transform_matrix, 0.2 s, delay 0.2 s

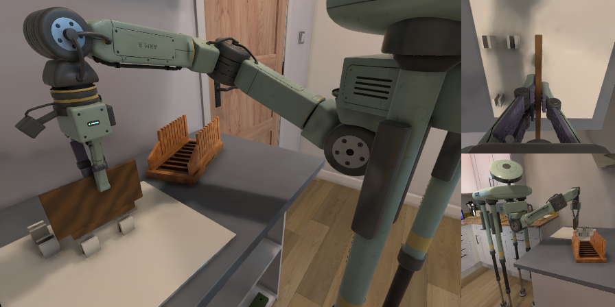R 437 476 146, 0 1 -100, -95 -31 0, 7. Base. Camera -27 477 379, 77 -48 -42, -54 -84 -2
matrix: 0.306 -0.952 0.001 0.437 -0.952 -0.306 0.008 0.476 -0.007 -0.003 -1.000 0.146; gripper: 0.007
base: 0.000 0.000 0.000

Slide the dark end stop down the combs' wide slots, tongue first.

matrix: 0.255 -0.967 0.002 0.483 -0.967 -0.255 0.009 0.430 -0.008 -0.004 -1.000 0.178; gripper: 0.000
